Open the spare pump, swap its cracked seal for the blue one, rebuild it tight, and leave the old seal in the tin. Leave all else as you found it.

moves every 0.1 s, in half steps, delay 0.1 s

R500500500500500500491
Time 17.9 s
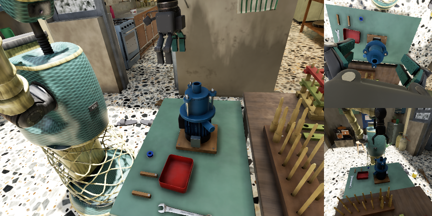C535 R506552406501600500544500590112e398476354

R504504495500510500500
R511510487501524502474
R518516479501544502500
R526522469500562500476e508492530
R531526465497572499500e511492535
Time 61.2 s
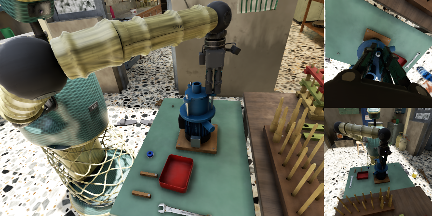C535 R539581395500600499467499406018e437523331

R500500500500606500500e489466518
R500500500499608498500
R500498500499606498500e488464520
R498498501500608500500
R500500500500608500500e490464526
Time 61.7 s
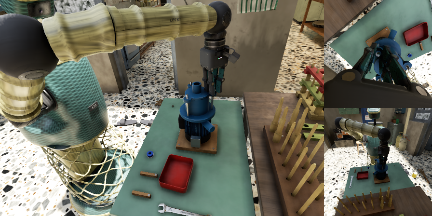C535 R539581395500600500403500478018e434513337

R500500500500608500500
R500500500500610500500e488462532
R500498500499608498500
R501498502497606499500e488460541
R498498501498608501500
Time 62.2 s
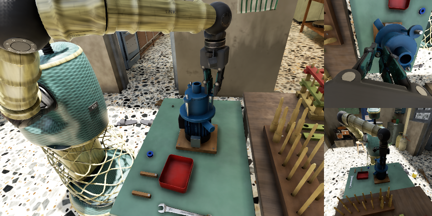C535 R539581395500600500430500571018e431503346

R500500500500608500500e490462544
R500498500499608498500
R500498500500608500500e490464552
R498498501500608500500
R500500500500608500500e492468559
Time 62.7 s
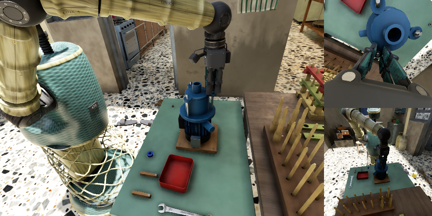C535 R539582395500600500524500597018e428493360

R500500500498608501500
R500500500498608501500e493472566
R500500500499608498500
R500498500499610498500e493476570
R498498501500608500500
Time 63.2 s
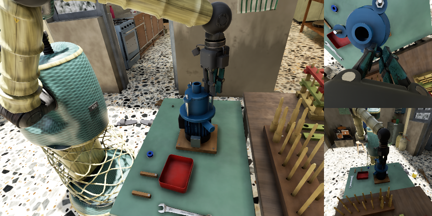C535 R539582394500600500596500529018e427485378

R501500502500608500500
R500500500498602501482e501488575
R498498501498568501500
R500498500500528500500
R500500500500486500500
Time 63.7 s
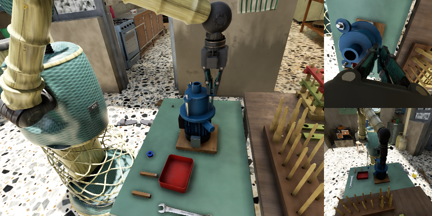C535 R539582394500600500591500459008e427482393

R500500500500452500500
R500500500500420500500
R500500500500398500500e500514422
R500500500502392499500
R500500500503390501500
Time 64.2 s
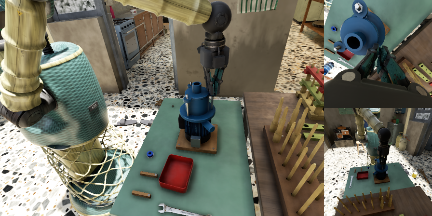C535 R539582394500600499595500531008e427485379

R501500502503388501500e506528421
R501500502503388501500
R501500502503388501500e508534424
R501500502501390502500
R501500502501388502500e510540432
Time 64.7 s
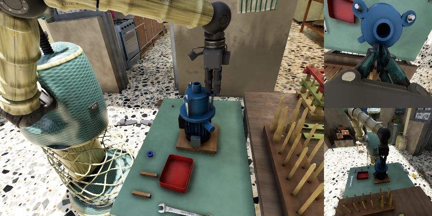C535 R539581394500600499520501598008e429493360

R501500502503390501500
R500500500503390501500
R500500500503388501500e511544446
R501500502503390501500
R501500502503390501500e513546454
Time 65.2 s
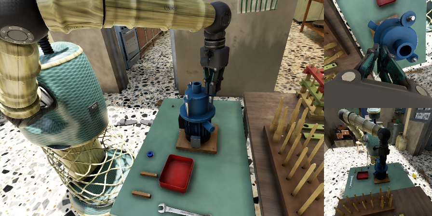C535 R539581394500600499425500566008e431503345

R501500502500390500500
R501500502501390502500e513546463
R501500502503388501500
R501500502503390501500
R501500502502392499500e511542471
